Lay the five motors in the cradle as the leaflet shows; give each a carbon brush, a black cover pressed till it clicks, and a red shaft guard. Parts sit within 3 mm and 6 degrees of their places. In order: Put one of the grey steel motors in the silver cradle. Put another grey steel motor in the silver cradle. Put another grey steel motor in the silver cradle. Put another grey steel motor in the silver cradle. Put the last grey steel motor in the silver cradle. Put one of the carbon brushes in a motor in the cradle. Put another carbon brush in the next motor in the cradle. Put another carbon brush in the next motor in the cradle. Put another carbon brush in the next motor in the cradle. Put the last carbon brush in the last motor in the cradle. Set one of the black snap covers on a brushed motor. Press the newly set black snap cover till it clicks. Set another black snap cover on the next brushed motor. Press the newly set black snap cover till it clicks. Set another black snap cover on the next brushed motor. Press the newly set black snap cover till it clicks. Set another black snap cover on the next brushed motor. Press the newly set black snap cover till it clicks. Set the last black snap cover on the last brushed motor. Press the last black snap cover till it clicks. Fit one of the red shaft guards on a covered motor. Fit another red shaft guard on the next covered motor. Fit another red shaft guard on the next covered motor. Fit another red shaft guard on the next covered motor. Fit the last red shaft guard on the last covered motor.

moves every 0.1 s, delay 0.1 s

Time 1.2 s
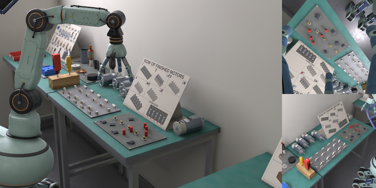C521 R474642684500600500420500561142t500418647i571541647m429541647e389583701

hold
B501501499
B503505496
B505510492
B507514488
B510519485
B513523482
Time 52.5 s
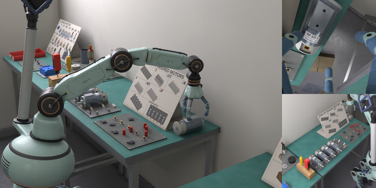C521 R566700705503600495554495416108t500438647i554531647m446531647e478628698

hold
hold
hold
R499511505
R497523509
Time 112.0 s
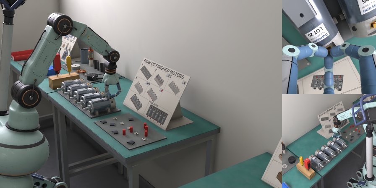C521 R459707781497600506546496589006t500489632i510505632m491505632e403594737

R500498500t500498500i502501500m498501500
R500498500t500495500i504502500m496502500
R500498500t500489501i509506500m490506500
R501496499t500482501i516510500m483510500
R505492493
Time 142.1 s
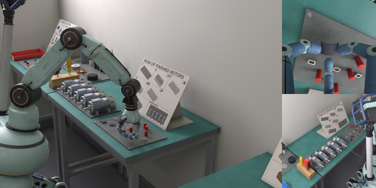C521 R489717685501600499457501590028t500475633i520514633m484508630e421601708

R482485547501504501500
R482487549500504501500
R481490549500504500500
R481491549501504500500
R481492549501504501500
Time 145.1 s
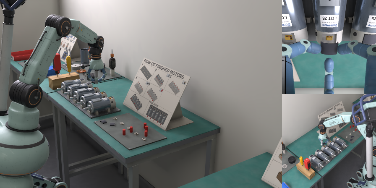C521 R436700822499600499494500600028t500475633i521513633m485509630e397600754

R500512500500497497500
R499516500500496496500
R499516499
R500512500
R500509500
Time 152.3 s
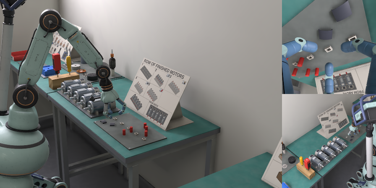C521 R467714728520598500548490587048t500468633i528516633m472516633e397588722

R500500500500500499500
hold
hold
R500511500
R500522500500499500500
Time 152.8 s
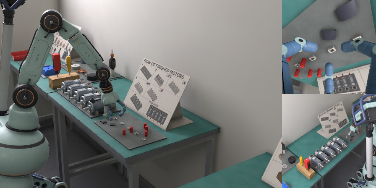C521 R468715727521598500548489587048t500468633i528516633m472516633e398588722

R500524500
R500519500
R500511500500500500500
hold
hold
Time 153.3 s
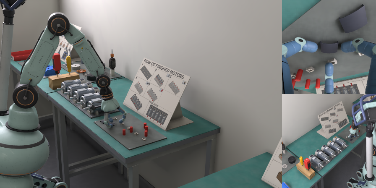C521 R467724727521598500547490588048t500468633i528516633m472516633e405591723

hold
Rt500511500i490494500m510494500
hold
R499499500i491495500
Rt500500499i500500499
Rt500502498i497496497m501499498
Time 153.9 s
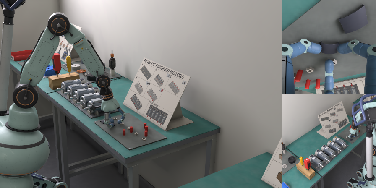C521 R467724727521598500547489588031t500476634i521514634m481511633e404591723

Rt500503497i495495496m502498497
R500497500i495495497
R500490501t500504498m502499499
R498483508500498500500
R495479519500495500500i496494497
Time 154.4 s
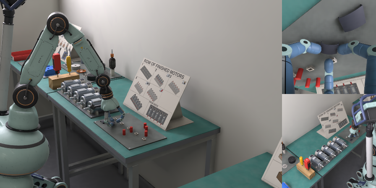C521 R467721728521598501547489588029t500476633i521514633m484509630e401589723

R493476530499492501500
R491475539499490501500
R489476544500490500500
R488477547501490500500
R488479548501490501500
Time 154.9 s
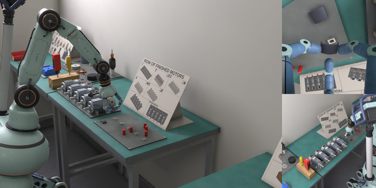C521 R462708747521598503532491594029t500475633i521514633m484509630e390585724

R489480548500490501500
R488482549500490501500
R488484550500489501500
R488487550501489500500
R488490550501490500500
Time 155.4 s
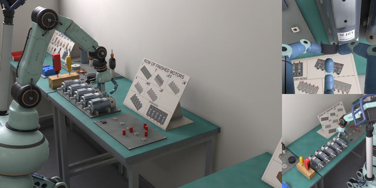C521 R456698774519598506514492599029t500475633i521514633m484509630e388585727

R488494550500490501500
R488499549500490501500i497493498
R490505542501491500500
R493511531501493500500
R496511519501495500500
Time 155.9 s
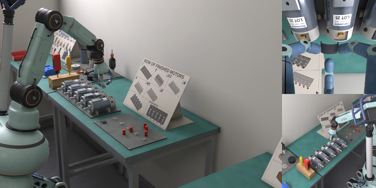C521 R450697799518598509496492600029t500475633i522513633m484509630e392590737

R498506508
hold
hold
hold
hold
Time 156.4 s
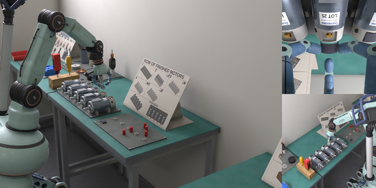C521 R449700802518598510493491599029t500475633i522513634m484509630e393590738

R501507499502499500500
R501514499504498499500
R500516499503499499500
R500514500
R500511500
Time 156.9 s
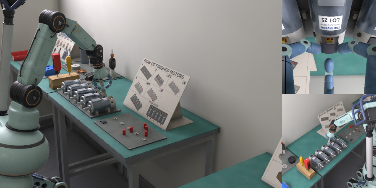C521 R449706802518597514492488599029t500475633i522513634m484509630e394591739

R500508500
R500504500
R500502500
hold
hold
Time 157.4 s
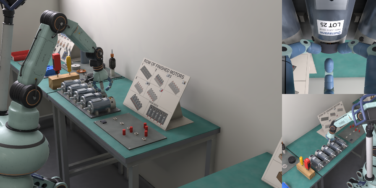C521 R449708802518597514492487599029t500476633i522513634m484509630e395592740

Rt500502499i497497498
R500500500t500501500i500500501
R499498499499500502500t500498500i502501500m498501500
R499496499497500504500t500495500i504502500m496502500
R498496499494500508500m494504501
R496496498492500511500t500498499i502501499m494504501
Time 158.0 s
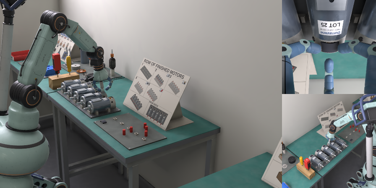C521 R448707802514598511492490599035t500473633i524514634m482510630e396593741

R496497498492499510500i500500499m495503501
R497499498494499508500i499499499m497502501
R498500499m498501501
R499500500499500501500
hold
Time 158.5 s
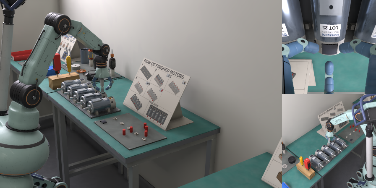C521 R446706800500600500492500600040t500472632i524514633m476514632e399595744

hold
Rt500506500i495497500m505497500
R500501501t500512500i490494500m510494500
R500502501i490494500
R500502500t500500499i497498498m502499498
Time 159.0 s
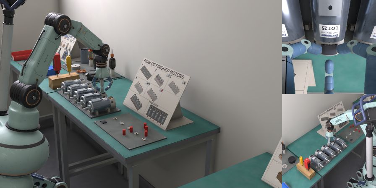C521 R446706801500600500492500600022t500481632i517510633m483510632e399596745

Rt500505496i490494493m509495493
R500501500t500501500i498499500m502499500
R500502500t500502502
R500503500t500499502i503502503m497501503
R500503500t500506497i492495495m507495496
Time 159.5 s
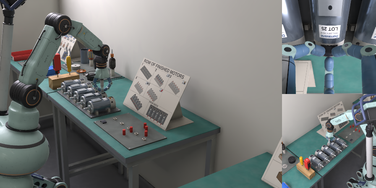C521 R446707801500600500492500600016t500483632i513508632m487508631e400596745

R500504500t500501500i500500501m500500501
R500506500t500505497i493496496m507496496
R500508500t500498503i504502503m497502503
R500511500i505503503m496503504
R500512500t500496505i506504505m494504506
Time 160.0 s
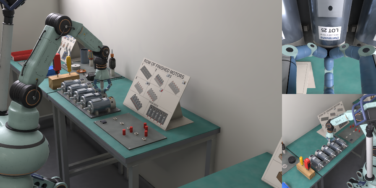C521 R446709801501600500492500600006t500488629i509505629m491505628e400596746

R500512500t500495506i507504506m493504507
R500513500i508504507m492505508
R500513500499500501500t500493507i509505507m491505508
Rt500493508i510505508m490506509
Rt500492508i511506508m488506509
Rt500491509i512506509m487507510
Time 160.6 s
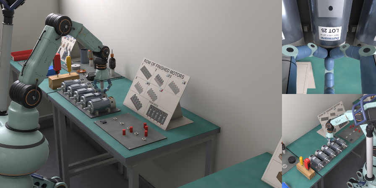C521 R446709801501600500493500600006t500488629i509506629m491505629e400596746

R500512501t500483509i519510509m480511510
R500506501t500469510i531517507m468518508
R500500500t500465509i533518506m466520507
R500495499t500470505i527515501m473515502
R500489498t500495499i500500498m500500497
R500484492501496501500t500510496i489494497m511494496
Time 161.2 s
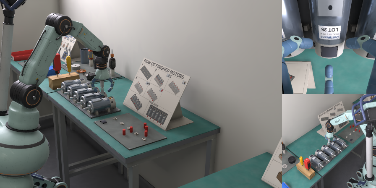C521 R446707801500600500492500600080t500453638i542523635m458524636e399596745

R501483483501491502500t500514496i486493498m513493497
R502487469501487502500t500510496m508495498
R502493459501484503500t500506496i496498499
R502497453501482504500t500503499m502499500
R502500453500481504500t500501500
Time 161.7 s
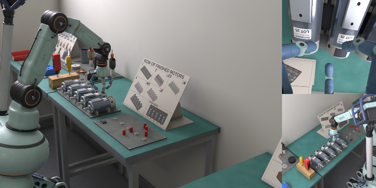C521 R447700785496600501471497596049t500469633i528516633m472516632e395590734

R503503454500481504500
R503505454499482504500t500499501
R502506454499482504500
R502508453499481503500t500500499
R502511454499481503500
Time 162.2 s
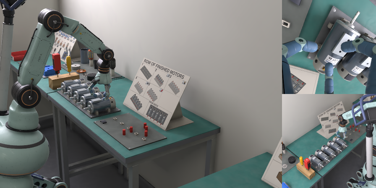C521 R448703760488599499440493580048t500468634i528516633m472516633e394587727

R503513456498482504500
R503516458497482504500
R502519462498483503500
R501520470498485502500
R501517480498489501500
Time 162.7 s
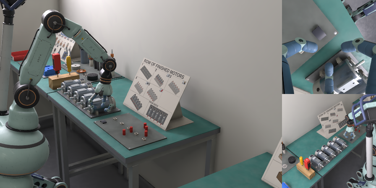C521 R449711737482598492418490556048t500469632i528516633m472516633e400589725

R501511491499494501500
R500504497499498500500
hold
hold
R500511501
